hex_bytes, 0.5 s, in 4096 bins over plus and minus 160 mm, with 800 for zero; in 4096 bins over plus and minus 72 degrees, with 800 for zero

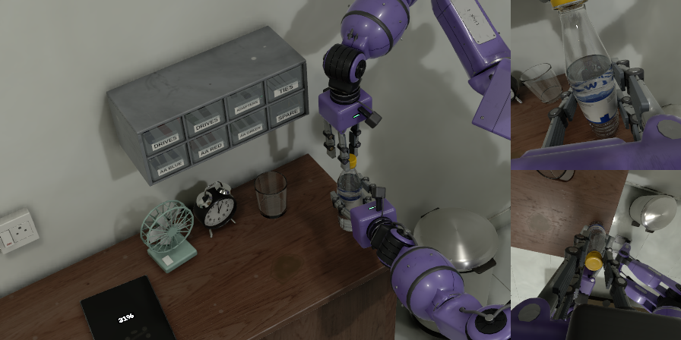R 92 1316 1386, 0 100 0, 85 0 52, 29. L 98 1445 1378, -33 25 91, 94 0 34, 55. Camera 1540, -6 70 71, 100 8 0

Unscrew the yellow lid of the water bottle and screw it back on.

8038317F77FF8049E2D7580080080080080080099C
